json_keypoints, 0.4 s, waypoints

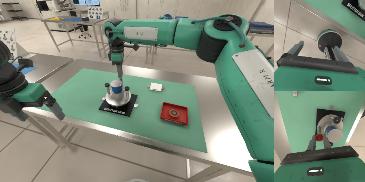R 642 74 180, -1 -1 -100, -100 2 1, 24. L 347 299 207, 0 0 -100, 0 -100 0, 110. Camera 138 -1 502, 74 -2 -68, -3 -100 0
{"right": {"points": [642.9, 74.9, 299.7, 664.2, 73.9, 179.6, 620.3, 74.6, 179.8]}, "left": {"points": [346.9, 299.4, 326.9, 346.7, 234.4, 206.9, 346.6, 364.4, 206.9]}}

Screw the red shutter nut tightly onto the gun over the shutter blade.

{"right": {"points": [643.3, 75.1, 299.7, 661.4, 72.2, 179.6, 623.6, 76.7, 179.8]}, "left": {"points": [346.8, 299.6, 326.8, 346.8, 234.7, 206.8, 346.6, 364.7, 206.8]}}
